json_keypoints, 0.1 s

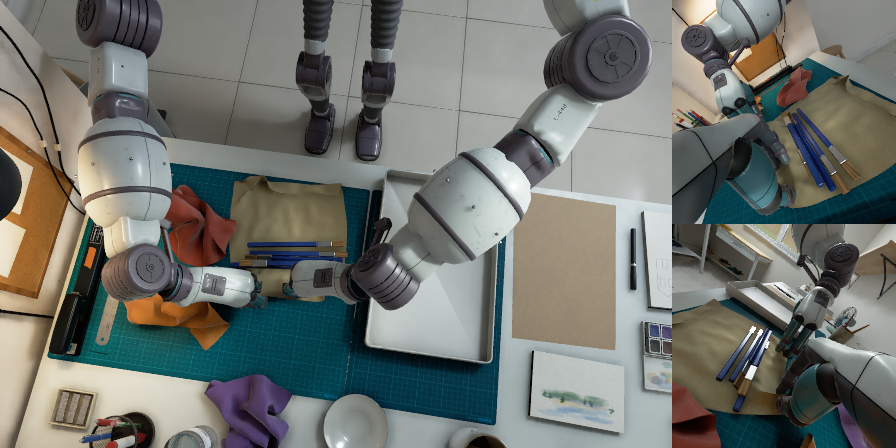R 793 -120 36, 1 8 -100, 0 100 8, 0, tips 22 50 151, 29 69 154, 6 69 153. L 755 28 33, 0 1 -100, -11 99 1, 34, tips 21 -31 153, 30 -85 155, 6 -85 154. Base. Camera 924 78 1038, -29 -3 -96, -14 99 1
{"right": {"points": [792.3, -130.0, 155.9, 793.2, -130.2, 35.5, 793.3, -110.2, 37.1], "thumb": [22.0, 50.5, 151.2], "index": [29.4, 69.3, 154.0], "middle": [5.8, 68.8, 153.3]}, "left": {"points": [755.0, 27.1, 153.1, 752.1, 54.6, 33.3, 758.1, 1.4, 33.0], "thumb": [20.9, -31.3, 153.0], "index": [30.1, -85.1, 154.7], "middle": [6.0, -85.3, 154.2]}, "base": [0.0, 0.0, 0.000]}

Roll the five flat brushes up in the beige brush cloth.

{"right": {"points": [792.2, -129.9, 155.5, 793.1, -130.1, 35.1, 793.2, -110.2, 36.7], "thumb": [22.7, 55.3, 150.0], "index": [29.4, 64.3, 151.8], "middle": [5.9, 68.8, 152.4]}, "left": {"points": [755.1, 27.3, 147.1, 750.9, 63.3, 27.4, 759.3, -7.3, 26.9], "thumb": [20.9, -21.3, 153.0], "index": [30.1, -95.1, 154.7], "middle": [6.0, -94.3, 154.2]}, "base": [0.1, 0.2, 0.000]}
